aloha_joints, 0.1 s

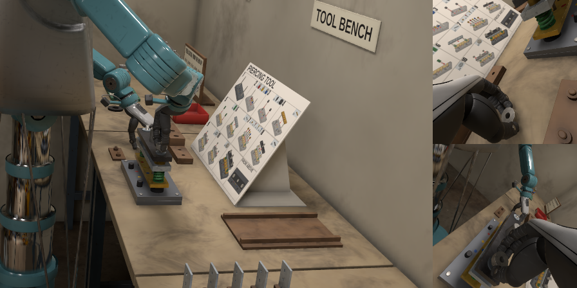R joints 33 62 -68 119 73 -43 -34, 294 -179 976, 0 0 -100, 17 98 0, 23, tips 15 28 124, 24 66 125, 6 65 125. L joints 24 42 -66 88 34 -27 12, 386 186 837, 0 0 -100, -77 64 0, 23, tips 15 -27 124, 24 -66 125, 6 -66 125. Torso joints 489. Base. Camera -370 -1679 1520, 46 83 -31, 89 -44 12
[0.424, 0.738, -1.151, 1.528, 0.597, -0.477, 0.212, 0.24, 0.015, -0.027, 0.124, 0.024, -0.066, 0.125, 0.006, -0.066, 0.125, 0.579, 1.082, -1.184, 2.079, 1.275, -0.757, -0.600, 0.24, 0.015, 0.028, 0.124, 0.024, 0.066, 0.125, 0.006, 0.065, 0.125, 0.489, 0.000, 0.000, 0.000]

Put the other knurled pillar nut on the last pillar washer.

[0.425, 0.737, -1.151, 1.528, 0.598, -0.477, 0.211, 0.09, 0.016, -0.035, 0.122, 0.023, -0.062, 0.124, 0.006, -0.062, 0.123, 0.579, 1.081, -1.185, 2.077, 1.274, -0.757, -0.600, 0.08, 0.015, 0.037, 0.122, 0.023, 0.060, 0.124, 0.006, 0.061, 0.123, 0.489, 0.000, 0.000, 0.000]
